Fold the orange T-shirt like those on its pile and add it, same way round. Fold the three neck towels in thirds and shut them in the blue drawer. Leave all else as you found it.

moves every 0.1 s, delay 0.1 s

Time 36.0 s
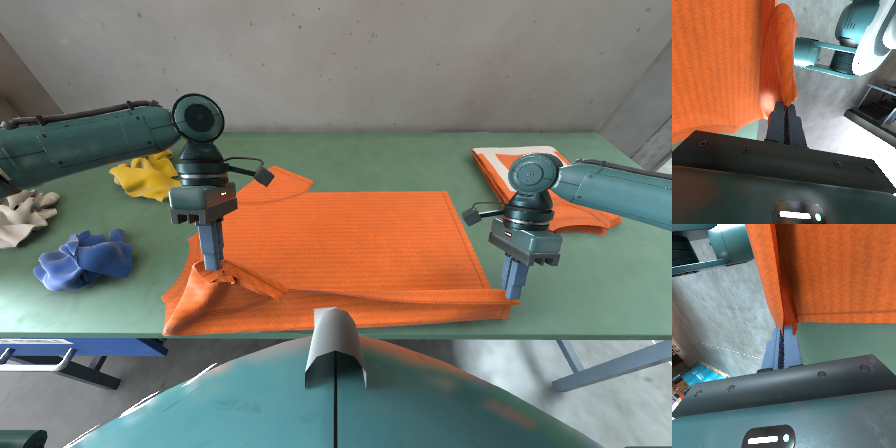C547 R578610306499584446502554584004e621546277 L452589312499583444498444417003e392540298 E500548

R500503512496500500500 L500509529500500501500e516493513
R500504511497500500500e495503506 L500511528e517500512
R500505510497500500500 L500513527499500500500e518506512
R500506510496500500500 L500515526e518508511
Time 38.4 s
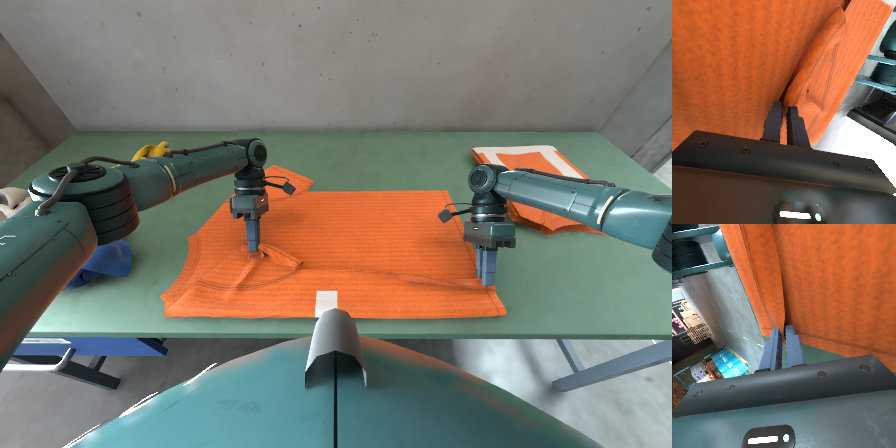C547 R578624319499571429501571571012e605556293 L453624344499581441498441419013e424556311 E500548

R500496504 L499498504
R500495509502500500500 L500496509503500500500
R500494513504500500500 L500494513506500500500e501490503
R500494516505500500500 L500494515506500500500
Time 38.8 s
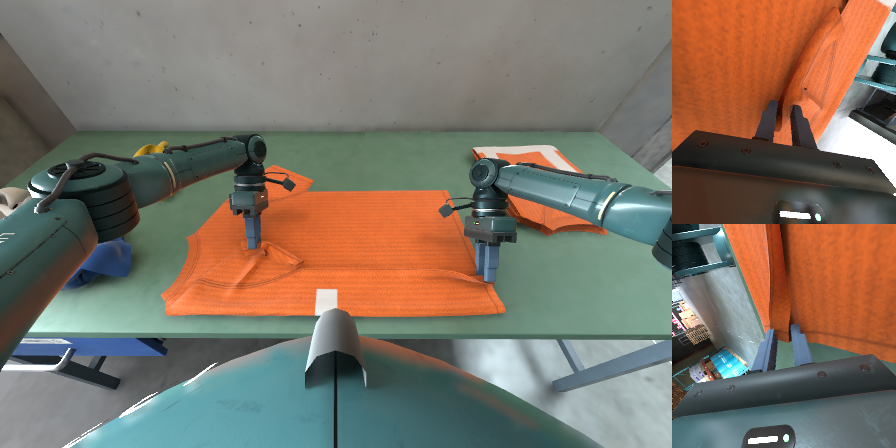C547 R578622322499573431501569573021e604555294 L452622347499583445498445417020e424554311 E500548

R500495517505500500507 L500495516505500500507
R500495517507500499500 L500494515507500500500
R500492516509500499511 L500491514509500500511
R500489514511500500500 L500488512510499500500
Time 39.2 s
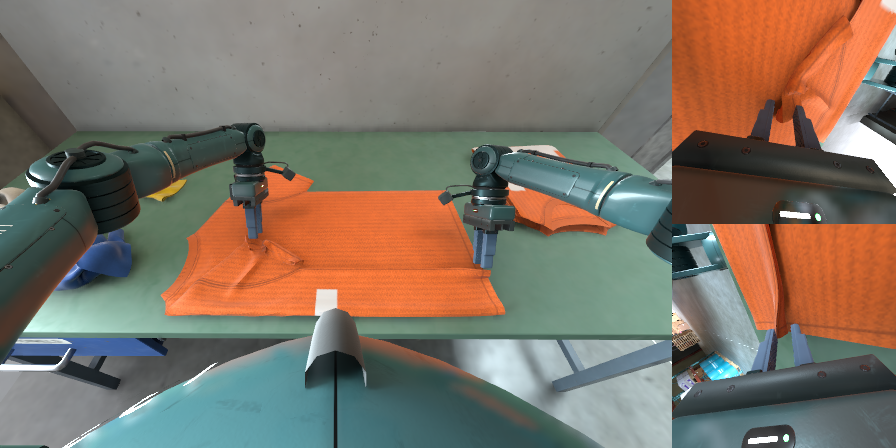C547 R578619329499580439502561580021e603553295 L453619353499589454498454411032e425551312 E500548

R501488512511500500500 L501487510510500500500
R500486511511500500500 L500486509510500500500
R500485510510500500500 L500486509509500500500
R500485509509500500500e509487494 L500485508508500499500
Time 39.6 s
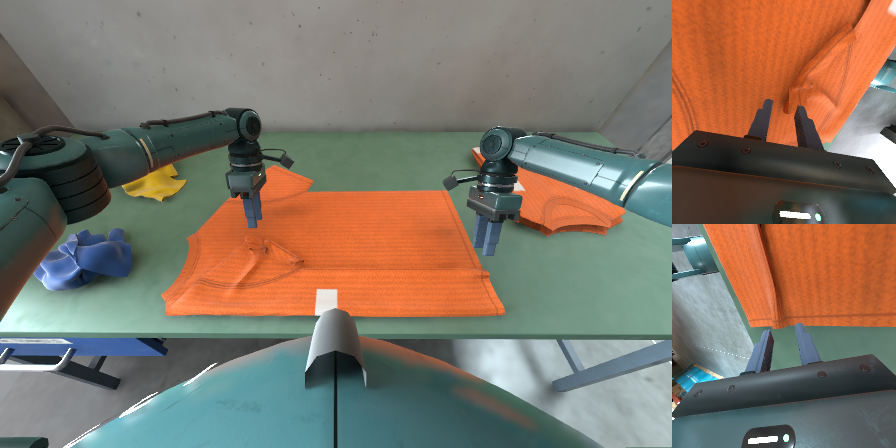C547 R578613334500588453502547588032e608548293 L453613358499594467498467406032e418545311 E500548

R500486509508500500500 L500485507507500500500
R500487508507500500500 L500487507506500500500
R500489506506500500510 L501489505505500500510
R500492505504500500500 L500492504504500500500
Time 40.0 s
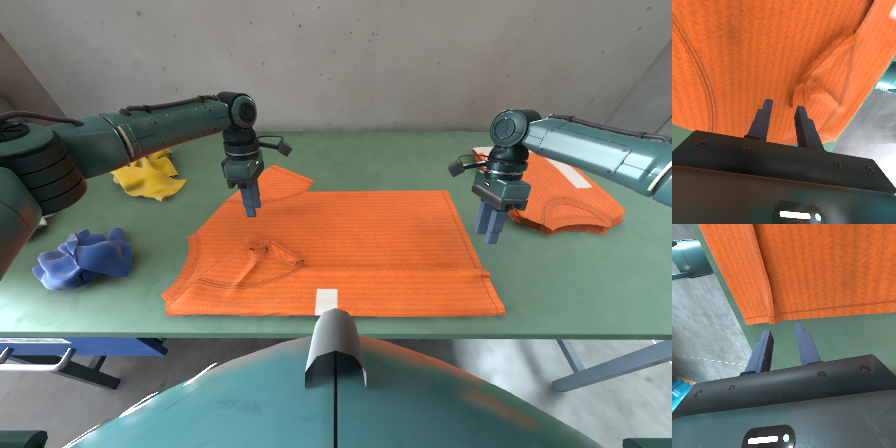C547 R578608338500593462502538593032e610545291 L453607360499597475498475403032e415542310 E500548

R500494503502500500500 L499494503503500500500
R501497502501500500500
hold
R500500500
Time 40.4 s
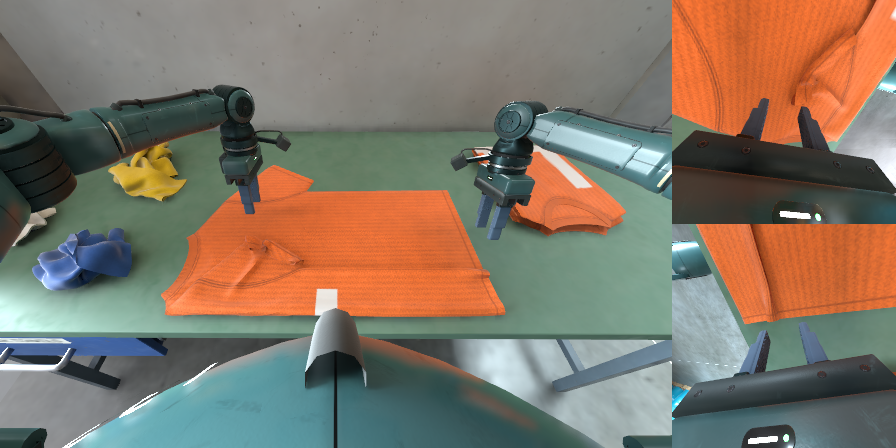C547 R578605339500594465502535594042e611544291 L453605361499598479498479402042e413541310 E500548

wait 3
R499500501 L500500497501500500500
R498500502501500500500 L500501493e492495497
R496500504 L500501488502501499500
R496500505501500500500 L500501485503502499500
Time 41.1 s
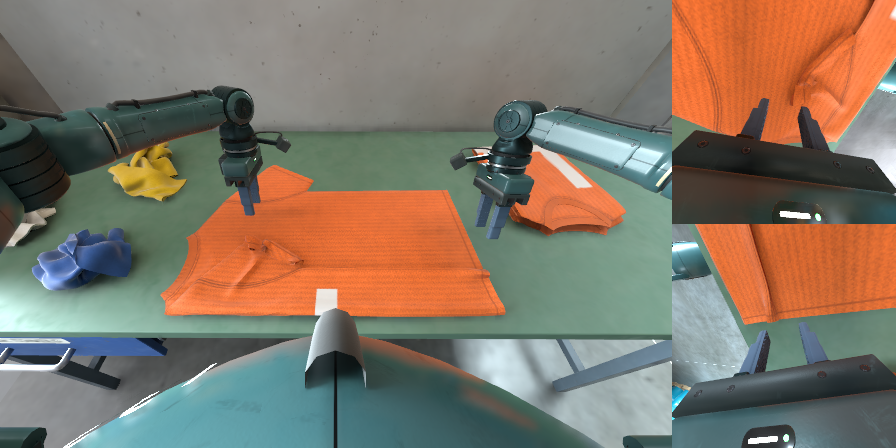C547 R578605339500594466502534594042e610543291 L453605359499598480498480402042e410538308 E500548

R494499506502499500500 L500502481503502500500
R493500507503499501500 L500503478503503500500
R492500508502499501500e494497505 L500504476504503499500
R492500508502499500500 L500504476505503499500
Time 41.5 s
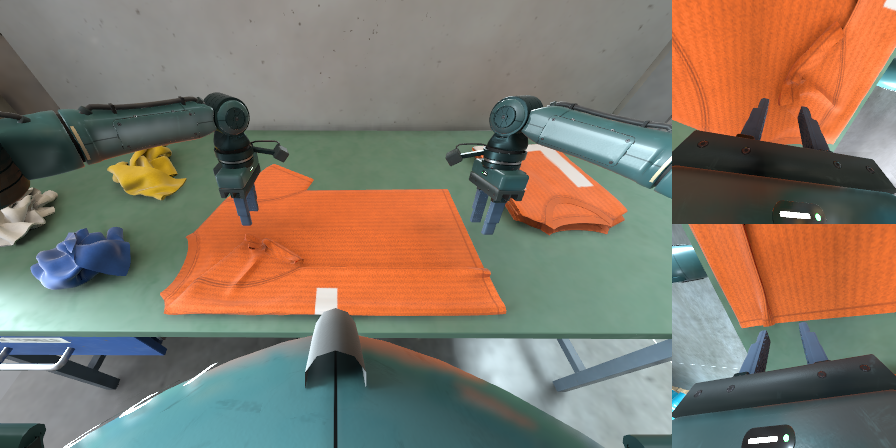C547 R575605342499595469501531595042e608543293 L453606350499599485494485401042e401537304 E500548

R492499509503499500500 L500505476505503500500
R493500509503499500500 L500506477504503500500
R492499510503498501500 L499506478505504499500
R490499510503498501500 L499508478506505499494
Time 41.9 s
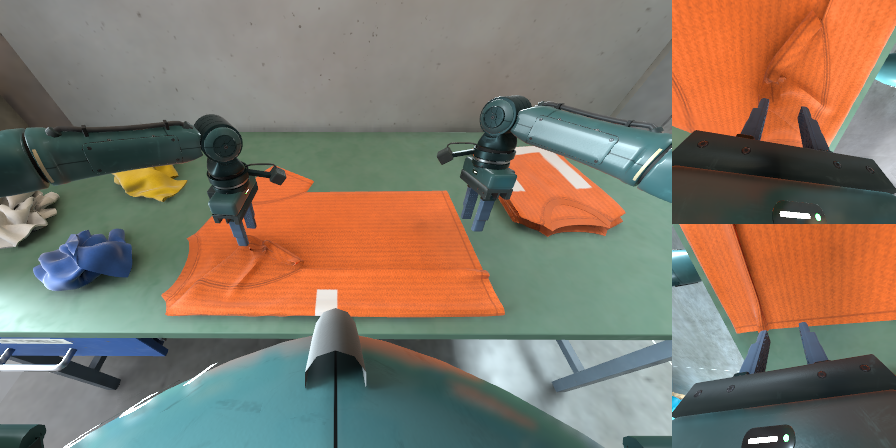C547 R572606346500596472499528596042e606544295 L452609340499600493489493401042e393539298 E500548

R489499511504498500500 L499512479505505499500
R490500512504498500500 L499516482503505499500
R490500511504499500500 L499519485502505500500
R491500510503499500500 L498521488501505500500
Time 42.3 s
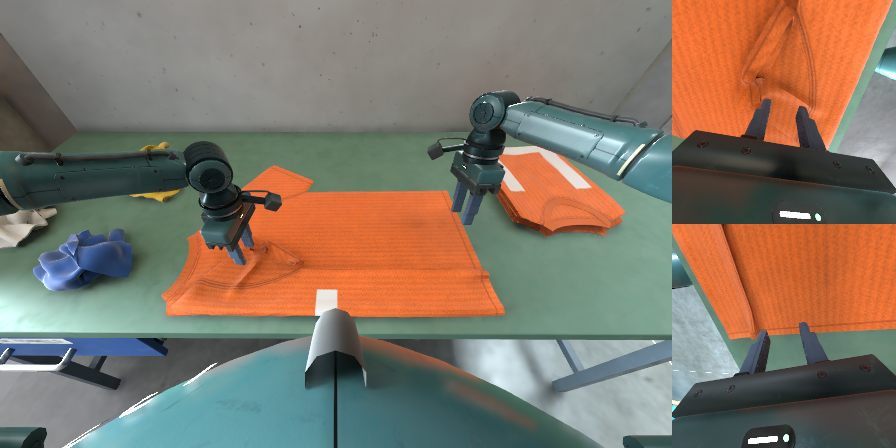C547 R567605351500597477496523597042e602544298 L452615332500600500482500402036e389542294 E500548

R490499511503498501500 L497522490500506500500
R489499513504498501500 L498520494499506500500
R487500514505498500500 L502513503499504500500
R486500515505498500500 L506505513500502500500
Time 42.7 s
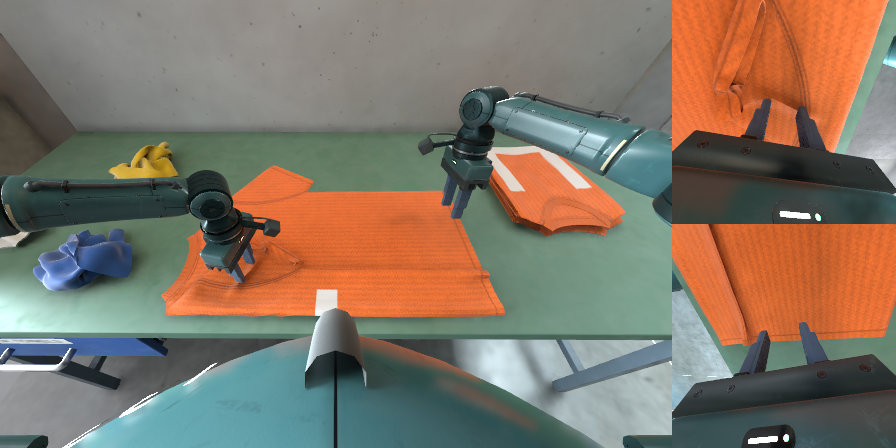C547 R563605356500598483493517598042e599544300 L451624328500600500474500404036e389545294 E500548

R488499513504498500500 L508501520
R491499511503499500500 L509501522
R492499510503499500500 L510500523
R491500509503498500500 L510500523
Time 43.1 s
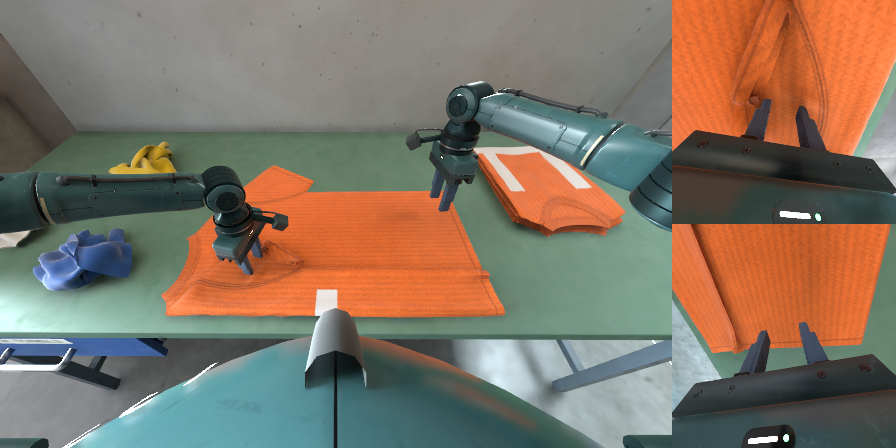C547 R558605362500599488491512599042e594544303 L455625337500600500473500404036e395546299 E500548

R491500510503498500500 L510500523e518500513
R490500510503499501500 L510500523e519499513
R490499511503499500500 L510499524
R490499512503498500500 L510500524
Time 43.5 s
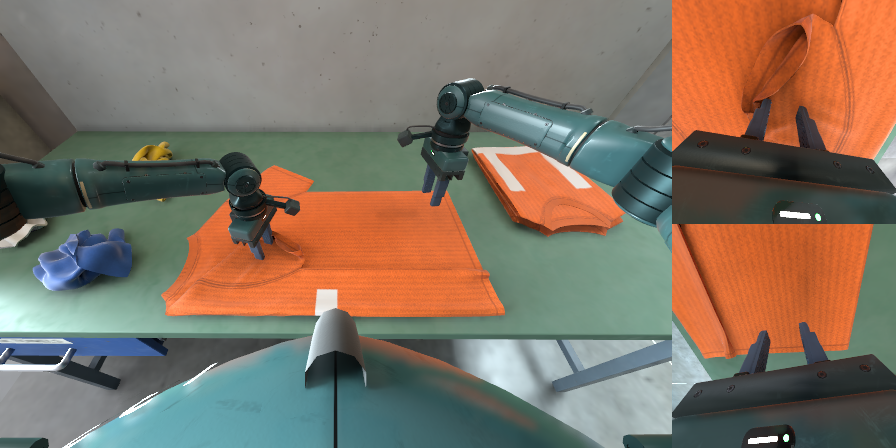C547 R554605365500600492489508599042e592544305 L459625346500600500473500404036e401546303 E500548

R490500512504498500500 L510500523
R489500512504498500500 L510500523
R491500510503499500500 L508500520
R492499509502499500500e491496503 L506500516
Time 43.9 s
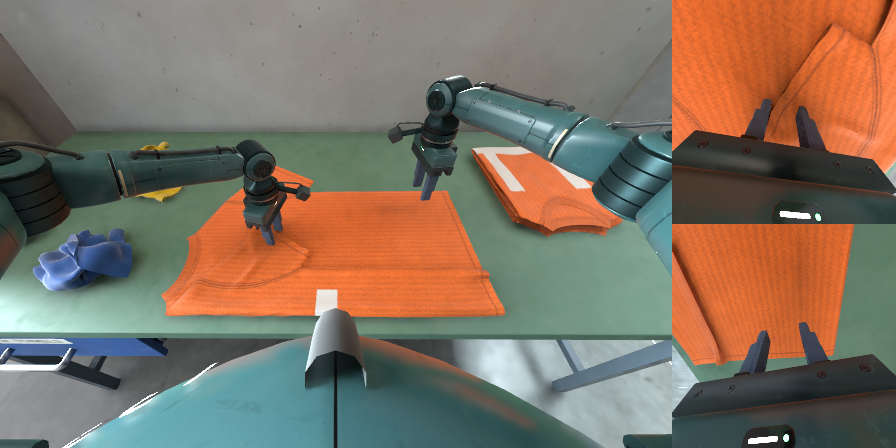C547 R550605371500600497486503599042e587544307 L463625356500600500473500404036e410548308 E500548

R494499507502499500500 L505500512
R495500504502499500500 L504500508
R498501502 L502500504
hold
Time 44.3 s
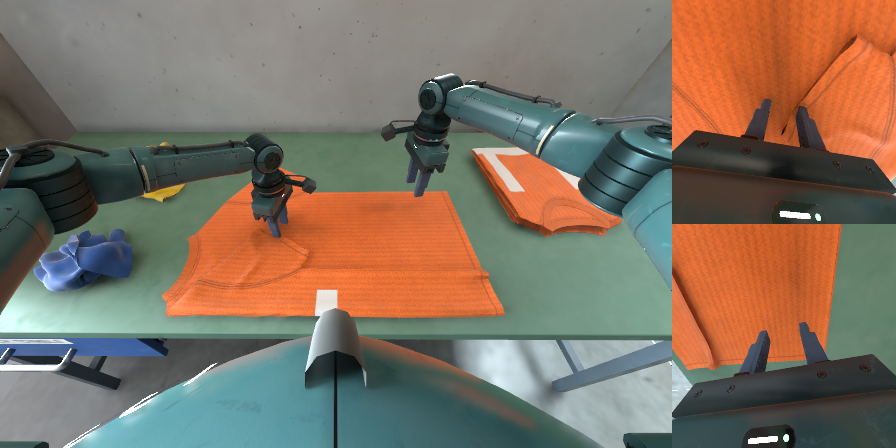C547 R547605374500600500485500599042e584544308 L466625361500600500473500404036e415549310 E500548

hold
hold
L498496503500499500500
L496491506500498500500
L493486509500496500500
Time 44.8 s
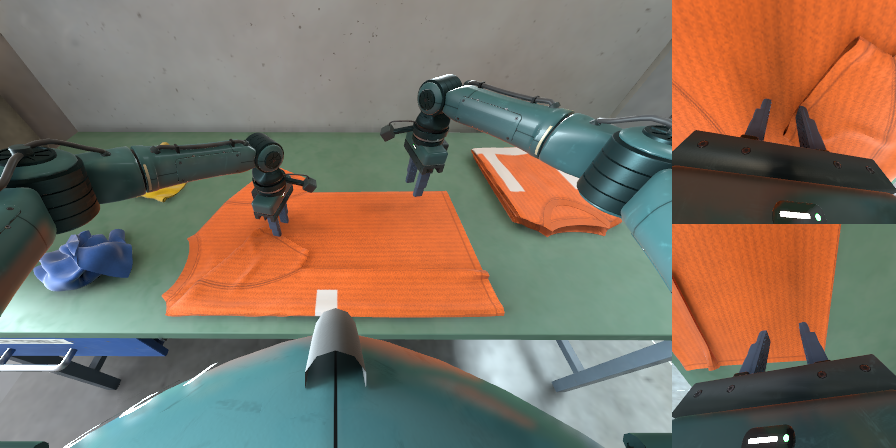C547 R547605374500600500484500599042e583544308 L465624363500600500474500404036e415548310 E500548

L489483510500494500500
L483479512501492500500
L477478513501490501500
L472480512500490501500
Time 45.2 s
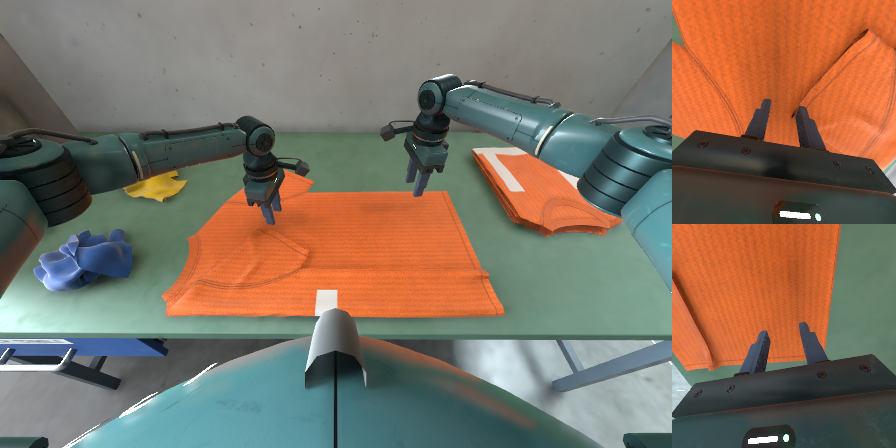C547 R547605374500600500484500599042e583544308 L461617367500600501482501402036e414546310 E500548

L470483511500490500500e488489495
L468487509500491500500
L467488508500492500500
L465490506500492500500
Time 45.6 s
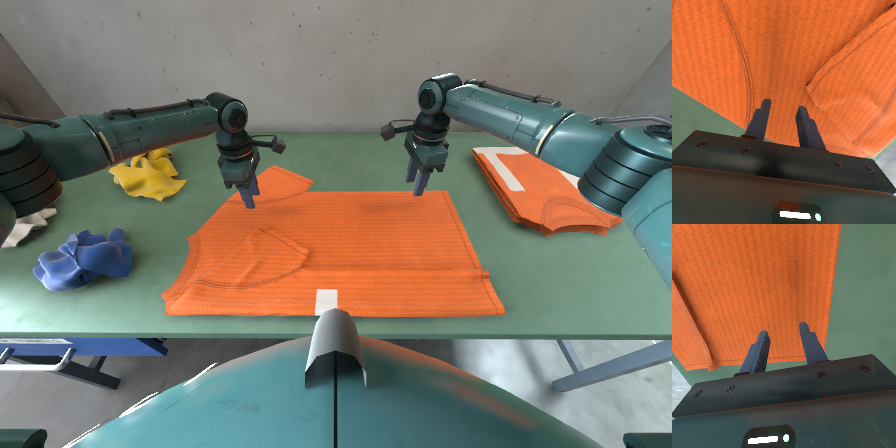C547 R547604374500600500484500599042e583543308 L448609372500600501496501400036e409541308 E500548

L464491505500493500500
L464493504500493500500
L465495503500493500500
L468498502500494500500e490496494
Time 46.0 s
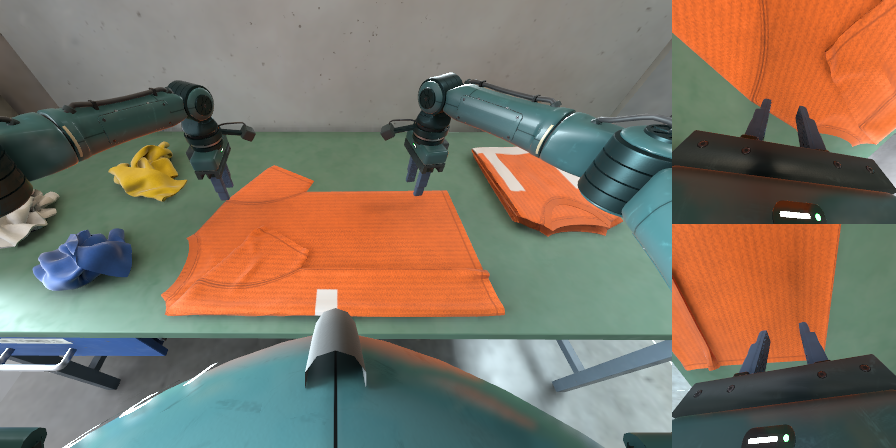C547 R547604374500600500484500599042e583543308 L433605374500600501508501400036e403540305 E500548

L474499501500496500500
L481499501500497500500
L487500500500498501500
L493500500
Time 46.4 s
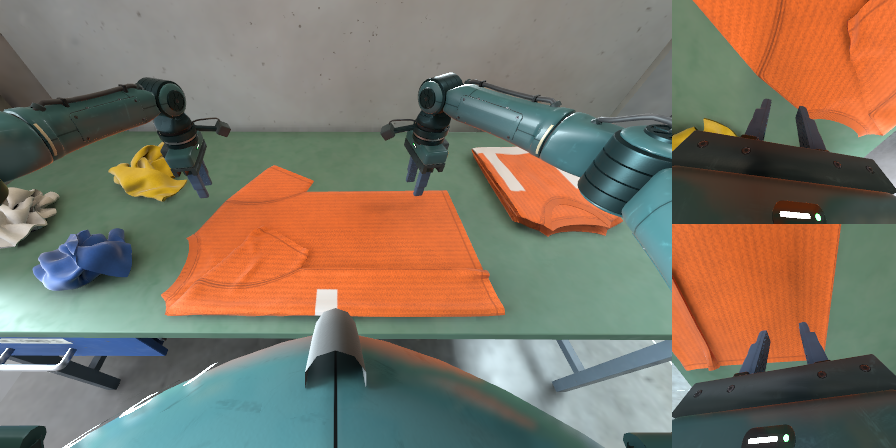C547 R547604374500600500484500599042e583543308 L421604375501600501515501401036e400539303 E500548

L497500500
hold
hold
B501500499
B509499490
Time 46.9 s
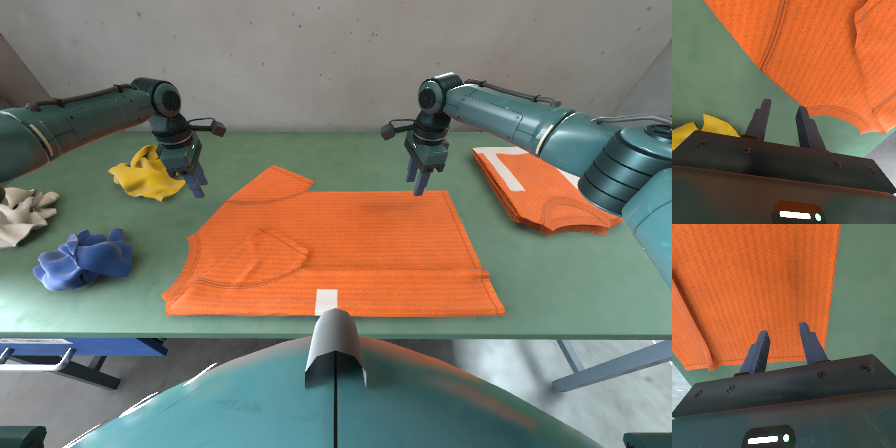C547 R547604374500600500484500599042e583543308 L419604375500600501515501401036e399539303 E500548

B524497475
B539494460
L502502502499500500500 B547493452
B546493453
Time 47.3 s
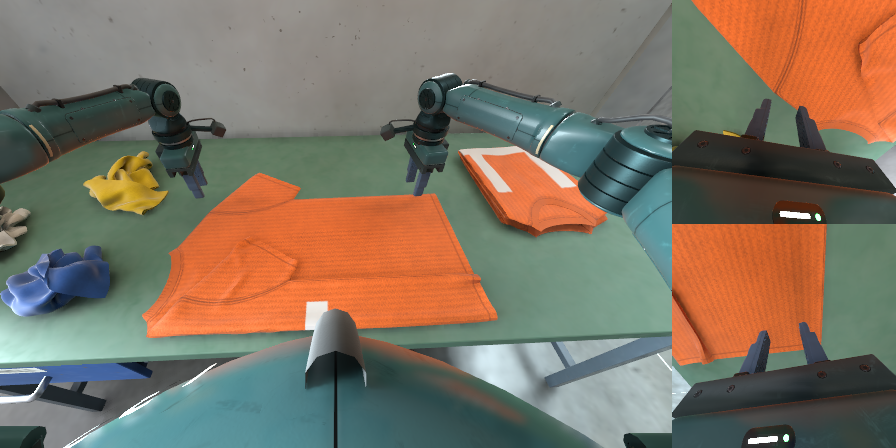C547 R547604374500600500484500599042e586543309 L419604375500600501515501401036e401539307 E500548

B537495463
B521497479
hold
hold
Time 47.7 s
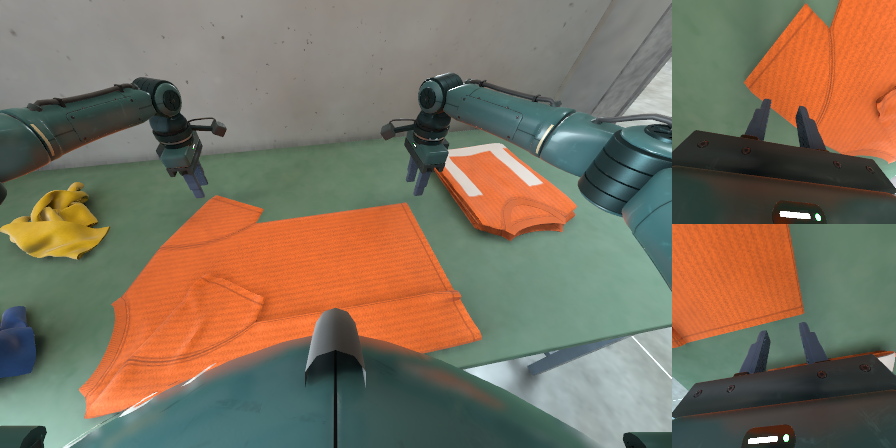C548 R547605374500600500484500599042e583543307 L419604374500600500515500401036e399539302 E500548

hold
hold
hold
hold
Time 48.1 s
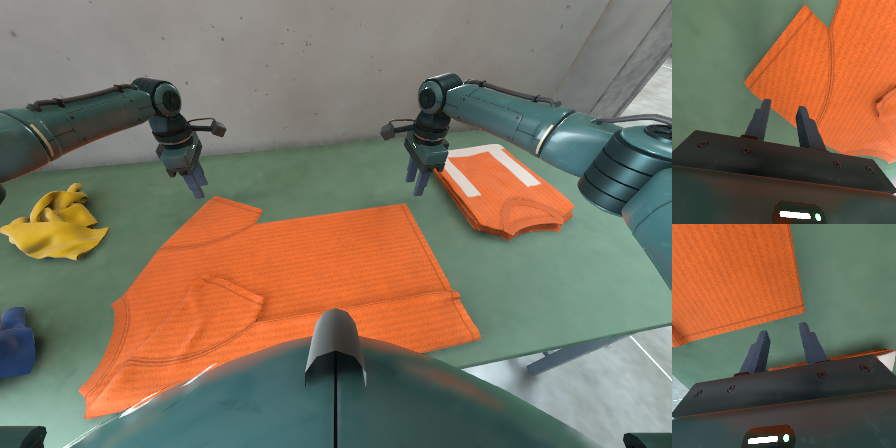C547 R547604374500600500484500599042e583543308 L419604375500600500516500401036e399539303 E500548

hold
R500502500 L500502500
R500509500e500509500 L500509500e500509500
R500516500e500517500 L500516500e500517500
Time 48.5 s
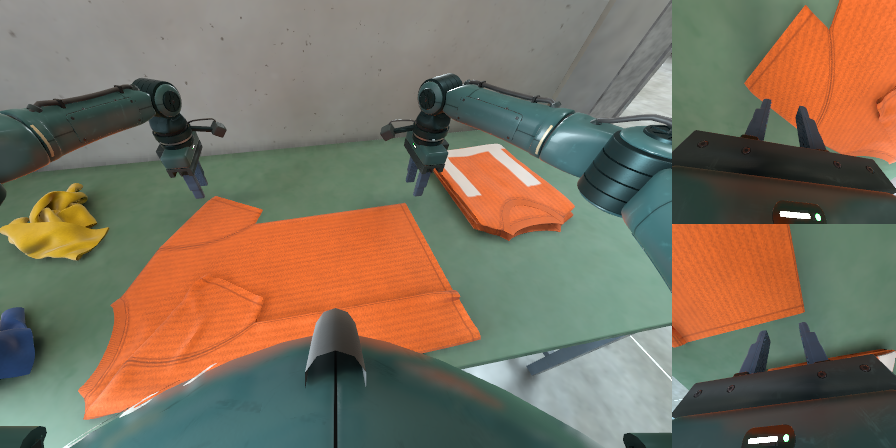C547 R547605374500600500484500599042e583544308 L419605375500600501516501401036e399540303 E500548

R500519500e500519500 L500518500e500519500
R500513500e500514500 L500513500e499514500
R500506500 L500507500
hold
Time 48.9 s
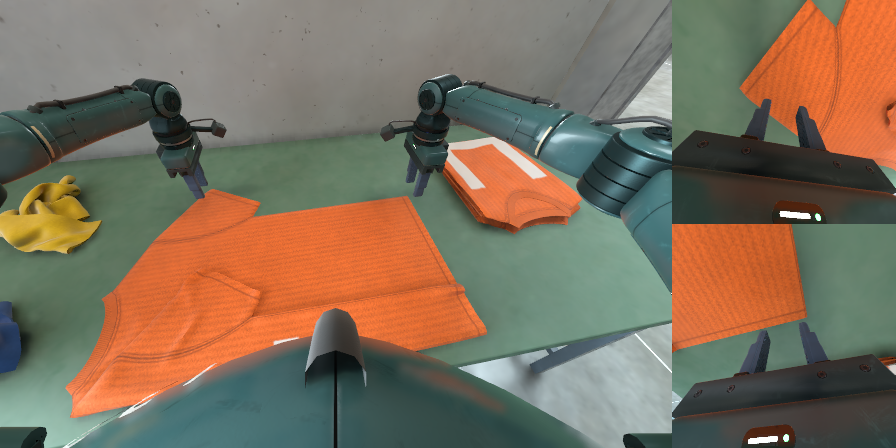C547 R547605374500600500484500599042e583544308 L419605375500600500516500401036e399540303 E500548

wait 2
L500500500
L500500500
R499502500 L499501502
R499504501 L499503505
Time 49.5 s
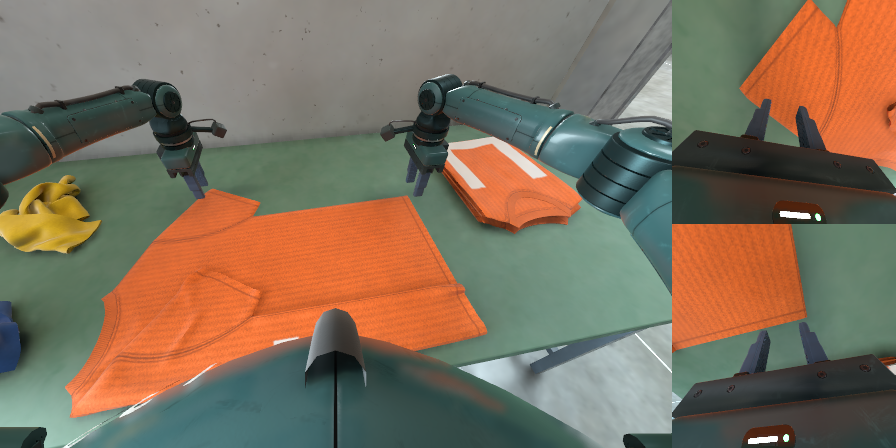C547 R547605374500600500484500599042e583544308 L419605375500600500516500401036e400540303 E500548

R499506502 L499506508
R498507503 L498507510
R498510504 L497510512
R498512504 L497513514
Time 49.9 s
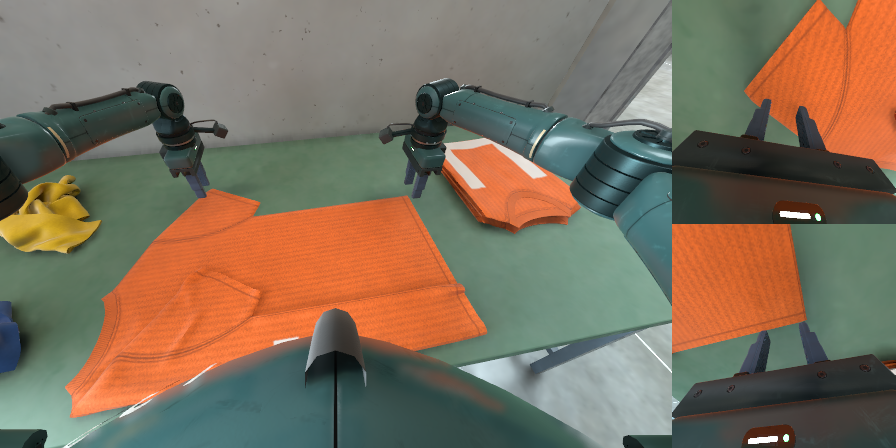C547 R546608375500600500484500599042e581546309 L418607379500600500516500401036e405542306 E500548

R498515504 L497515513500499500500
R498517503500499500500 L498516511
R499516502 L499515507
R500513501 L499513505
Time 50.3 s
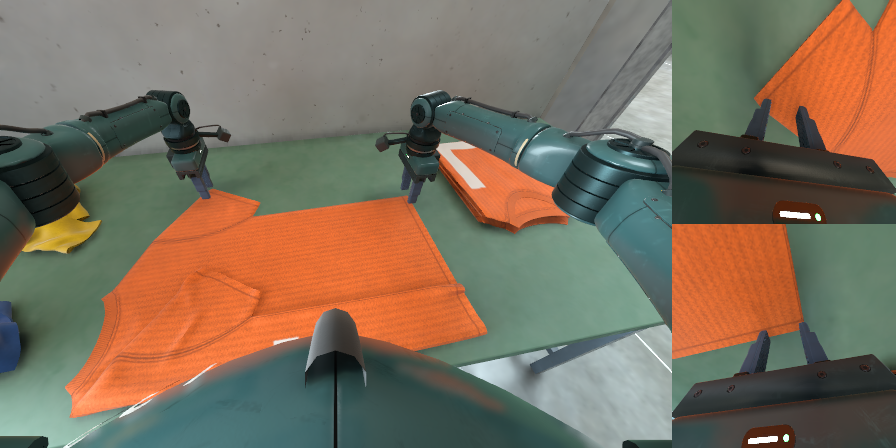C547 R545614376500600500484500599042e578549309 L417614384500600500516500401036e415547310 E500548

R500510501 L499510503
R500507501 L500507501
R499504500
L500501500
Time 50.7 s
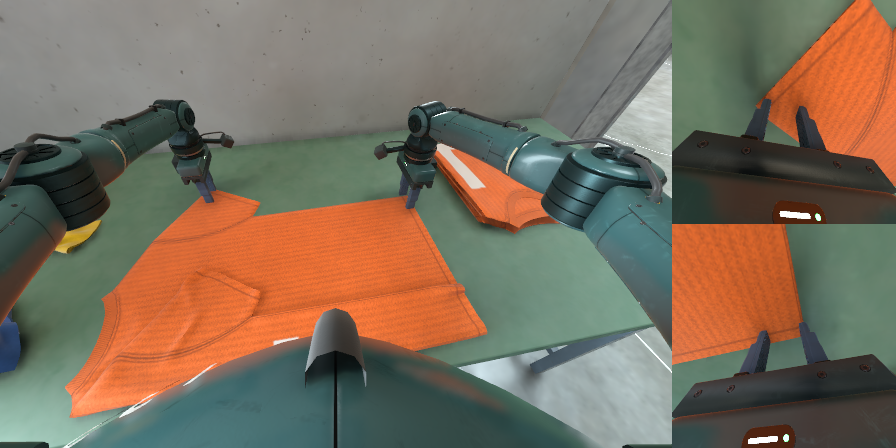C547 R545618377500600500484500599042e577551309 L417618385500600500516500401036e418549310 E500548

hold
hold
R500501500 L500501500
R501502500 L500502500
R500503500 L500503500
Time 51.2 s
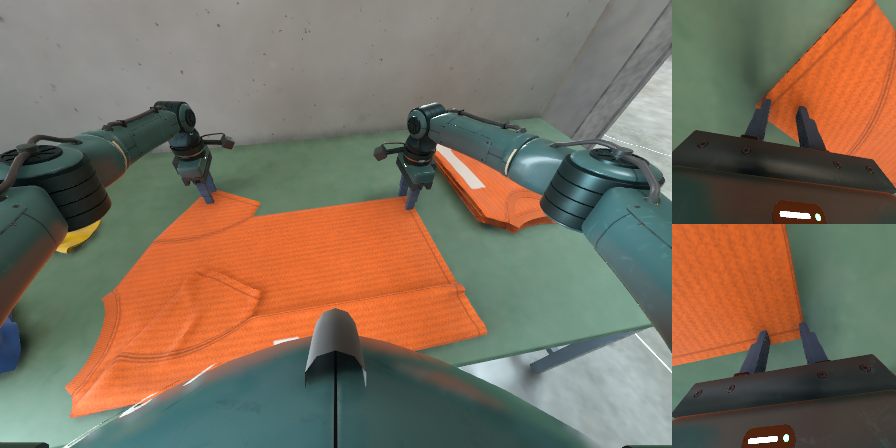C547 R545619377500600500484500599042e577551309 L417618385500600500516500401036e418549311 E500548

R500503500 L500503500
R500503500 L500503500
R500503500 L500503500
R500503500 L500504500
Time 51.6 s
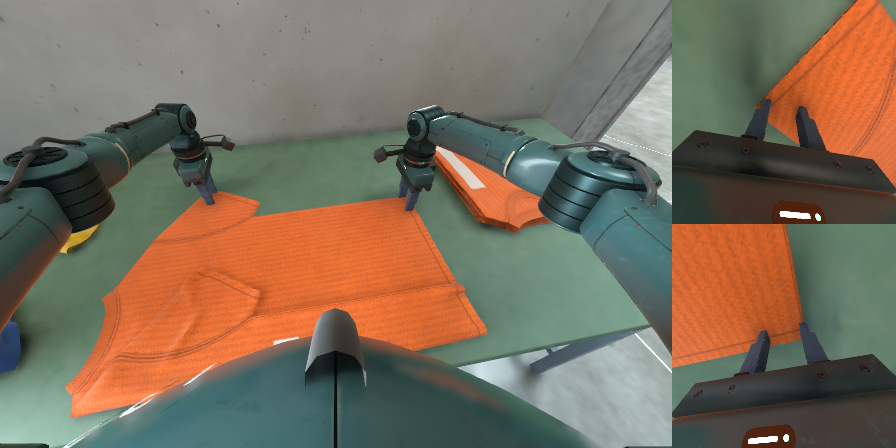C547 R545620377500600500484500599042e576552310 L417619385500600500516500401036e419550311 E500548

R500504500
R500504500500500500495 L500504500499500500495
R500504499 L500504499
R501504498500500500490 L500504498500500500493
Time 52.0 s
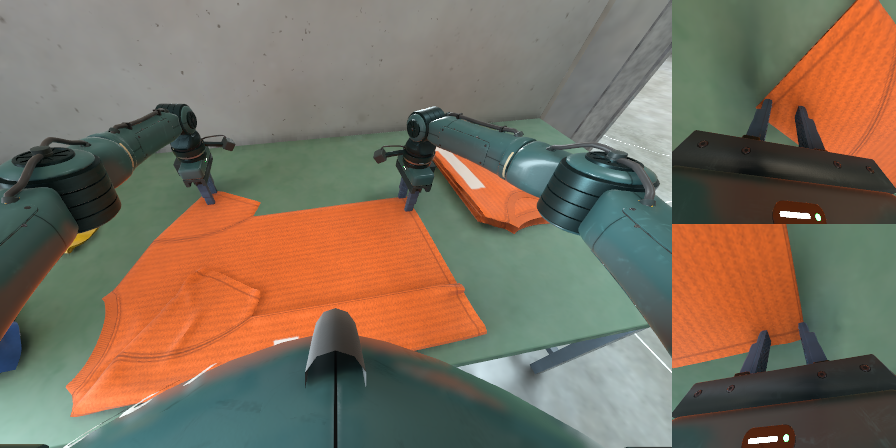C547 R545620377500600500484500599037e576552310 L417619385500600500516500401031e420550311 E500548

R501504497 L500504497
R501504497500500500497 L500504497499500500497
L500504497
R501504498499500500495 L500504497499500500495
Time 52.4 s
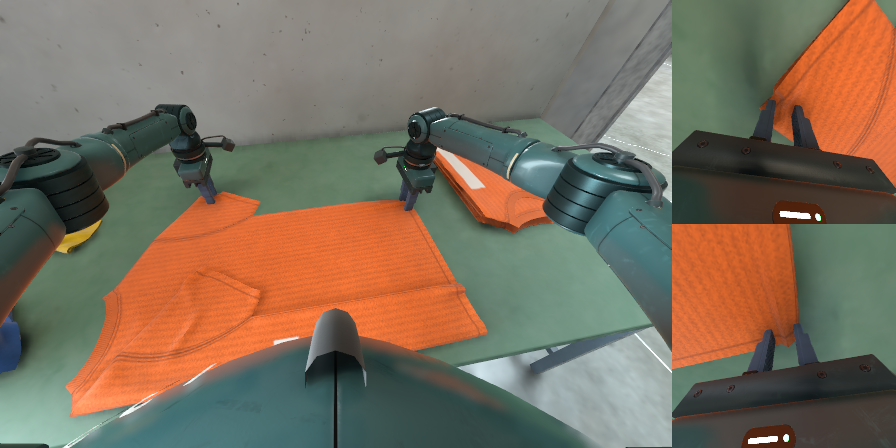C547 R545620376500600501484499599027e578552309 L417619384500600500516500401024e417550310 E500548

R501504497 L500504497
R501504497500500500496 L500504497500500500496
R501504497 L500504497
R501504497500500500495 L500504497499500500496
